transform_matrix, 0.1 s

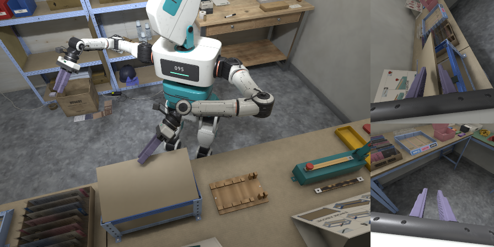R 391 -607 1106, 75 -18 -64, -24 -97 0, 28. L 617 28 1109, 75 -41 -52, -66 -47 -58, 34. Base. Camera 973 380 1835, -60 -27 -75, -37 93 -4
right matrix: 0.621 -0.236 0.747 0.391 -0.148 -0.972 -0.184 -0.607 0.769 0.004 -0.639 1.106; gripper: 0.028
left matrix: 0.006 -0.665 0.747 0.617 -0.779 -0.471 -0.413 0.028 0.627 -0.580 -0.521 1.109; gripper: 0.034
base: 0.000 0.000 0.000

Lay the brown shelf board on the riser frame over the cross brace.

right matrix: 0.621 -0.236 0.747 0.391 -0.147 -0.972 -0.184 -0.607 0.770 0.004 -0.639 1.106
left matrix: 0.006 -0.666 0.746 0.609 -0.780 -0.470 -0.413 0.023 0.626 -0.579 -0.522 1.077
